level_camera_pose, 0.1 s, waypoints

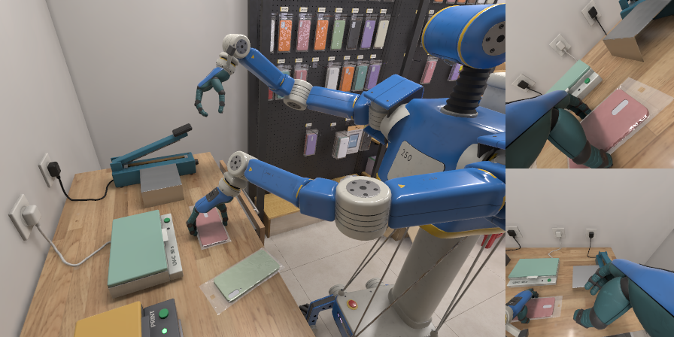R -129 271 826, 14 84 -52, -97 23 10, 40, tips 15 19 124, 21 74 125, 4 74 125. L -123 552 595, -1 100 0, 93 1 36, 76, tips 15 -1 125, 21 -92 126, 4 -93 125. Base. Camera 567, 1 51 86, 100 -1 0
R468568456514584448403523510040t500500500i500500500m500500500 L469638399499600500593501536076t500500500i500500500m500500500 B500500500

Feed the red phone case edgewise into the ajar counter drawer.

R468569456514584448403523510039t501500500 L469639399499600499593501536060t500483500i500511500m500507500 B500499500
